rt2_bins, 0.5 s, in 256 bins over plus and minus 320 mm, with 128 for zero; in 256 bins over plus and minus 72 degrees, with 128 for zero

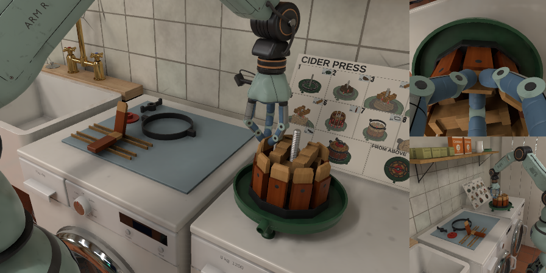R 505 -232 157, -5 -5 -100, 71 -70 0, 8, tips 0 -10 145, 8 5 146, -14 7 148. Base. Camera -161 -502 523, 74 49 -46, 55 -83 1

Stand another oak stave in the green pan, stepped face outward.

0 128 128 128 128 128 128 236 128 126 128 130 128 129 124 130 130 128 128 128
